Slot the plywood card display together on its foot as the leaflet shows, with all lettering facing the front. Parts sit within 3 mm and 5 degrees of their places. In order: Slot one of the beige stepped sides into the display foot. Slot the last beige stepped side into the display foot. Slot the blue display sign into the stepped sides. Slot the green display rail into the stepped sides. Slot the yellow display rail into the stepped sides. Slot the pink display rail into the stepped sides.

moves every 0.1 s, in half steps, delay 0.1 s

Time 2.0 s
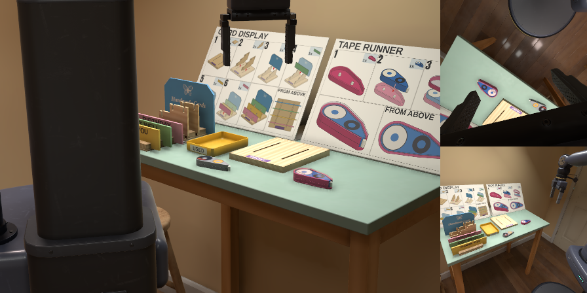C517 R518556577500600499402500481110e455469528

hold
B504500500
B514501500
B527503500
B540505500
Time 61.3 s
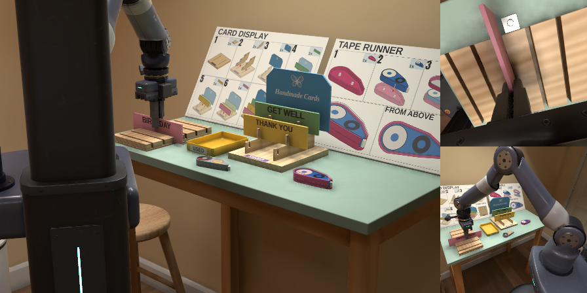C517 R456621705500600499569501572004e444503646

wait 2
R500484498
R500466498
R503452495
R510448488
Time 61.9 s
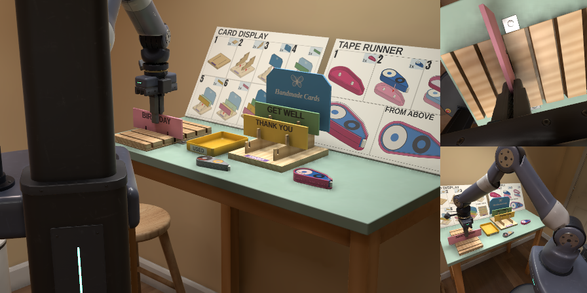C517 R456617706500600499569501572004e444502644

R530448473
R549456457
R569460443
R583462431
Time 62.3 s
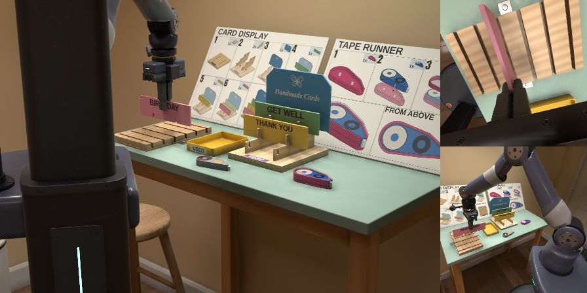C517 R464607699499600499569501572004e446495637

R593466425
R596472423
R598478422
R598482422
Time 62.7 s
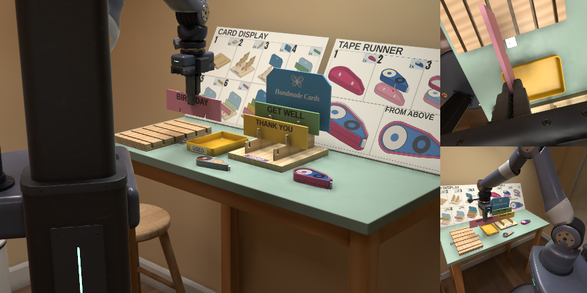C517 R484600683499600500569501572004e454488626

R600490420500498498500
R600498420
R596506423
R593514425
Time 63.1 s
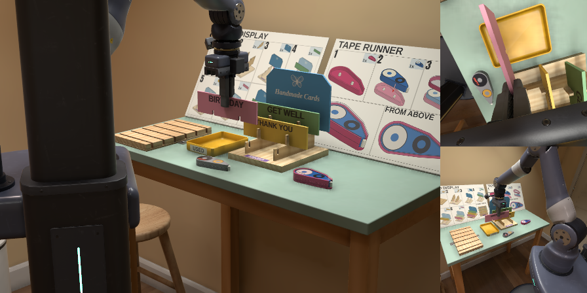C517 R506599667499600500569500573004e463486617

R580520435
R564522448
R543526464
R527526477
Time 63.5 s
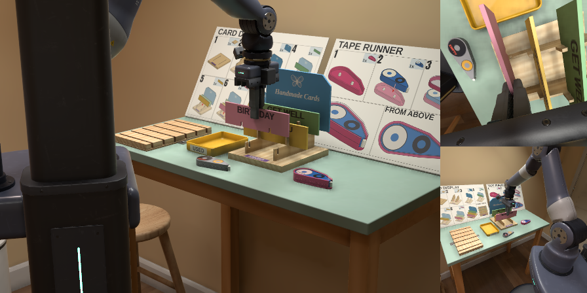C517 R522603654499600500569501573004e473489613

R512516490
R503504495500500500500
hold
hold
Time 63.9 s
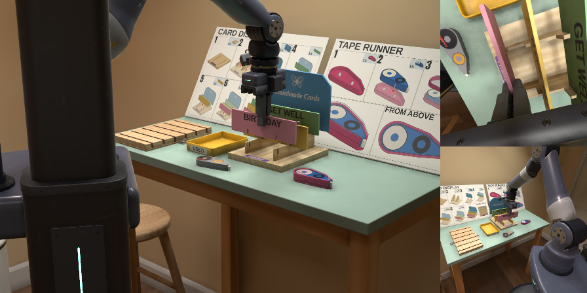C517 R525606652499600500569501573004e476491613

hold
hold
R498498500
R496498503
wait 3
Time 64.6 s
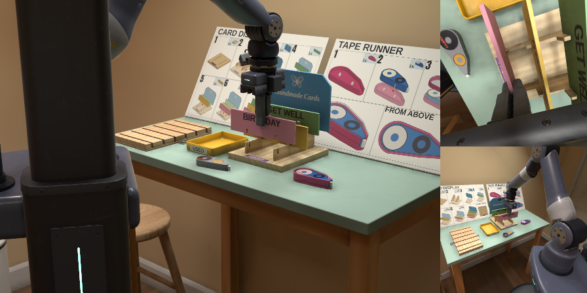C517 R524606653499600500569501573004e476491613

R502510498
R503520495
R502522498
R500518500
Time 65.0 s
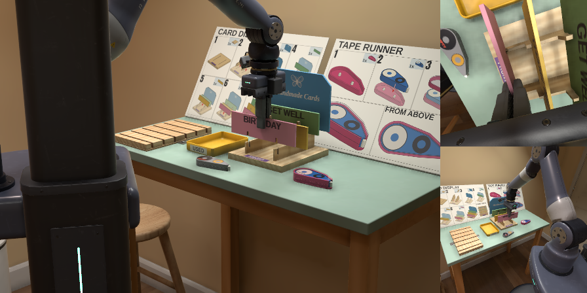C517 R525609652499600500569501573004e477492613

R498516500
R498518498
R498520498
R500522498
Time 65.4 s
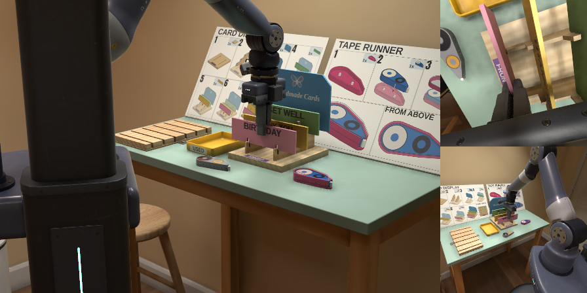C517 R525613652499600500569501573004e479494615

R500520498
R500518500
R498512500
R498506500
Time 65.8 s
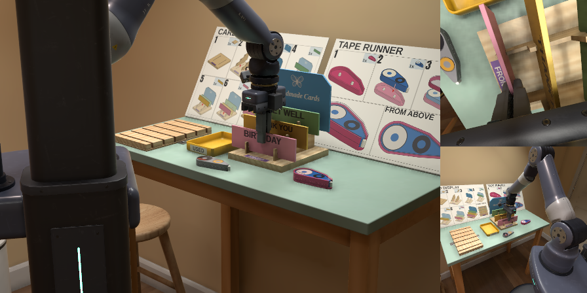C517 R525617652499600500569501573004e481496616

R498502498
R500502498
hold
hold
R500502498500500500518
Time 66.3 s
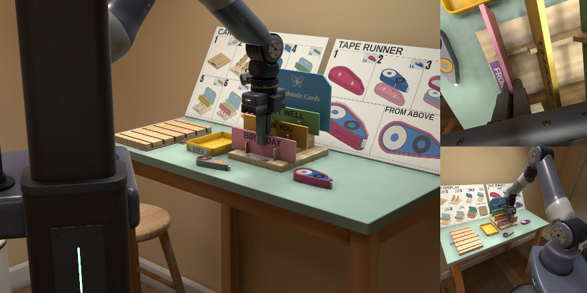C517 R525618652499600500569501573004e481496616

hold
hold
hold
R498498500
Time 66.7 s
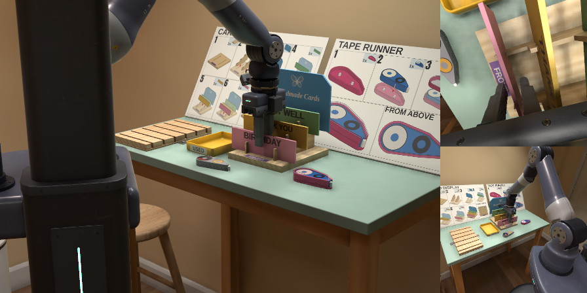C517 R525618652499600500569501573022e481497616

hold
R498488500
R498470498
R500448498
R500428500
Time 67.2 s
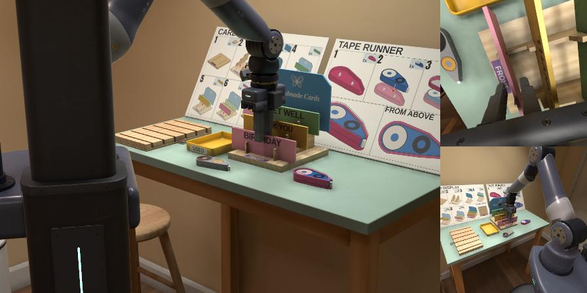C517 R525614652499600500569501573022e480495615

R503410504500500500540
R505394507500500500540
R508386509500500500540
R510382510500500500540
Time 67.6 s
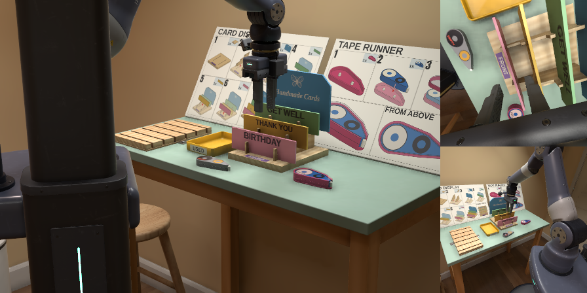C517 R526594653500600500569500573040e473488610

R508392511498500500540
R508408509498500500540
R505424505500500500540
R505444503500500502539
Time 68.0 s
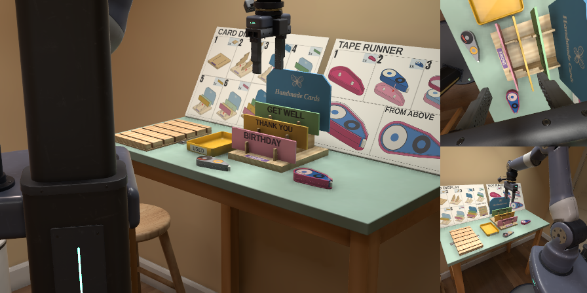C517 R528572656500600499569501573076e467483606

R502464502
R500486502500500500500
hold
hold
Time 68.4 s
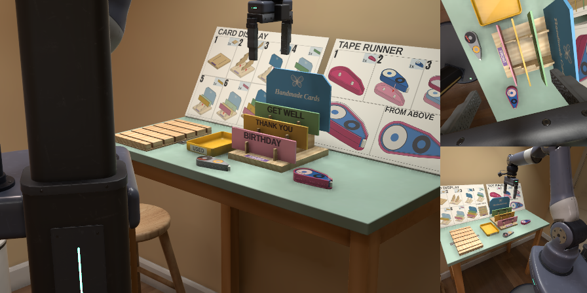C517 R529566656499600499569501573110e466482605

hold
hold
hold
hold
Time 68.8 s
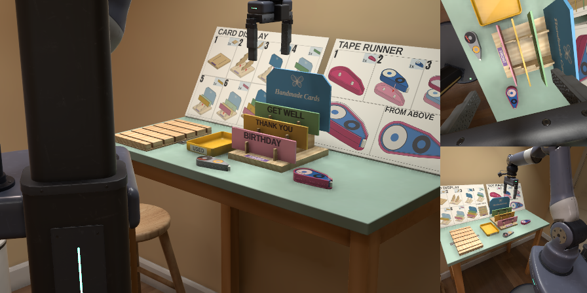C517 R529566656499600499569501573110e466482605

hold
R500498498
hold
hold
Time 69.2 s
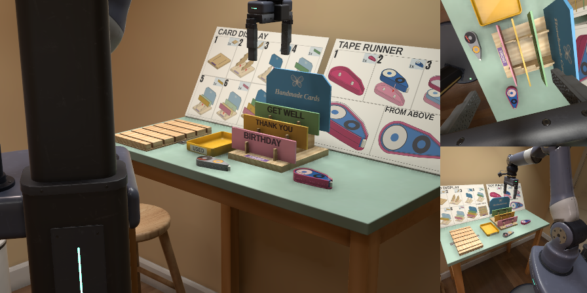C517 R529566656499600499569501573110e466482605

done
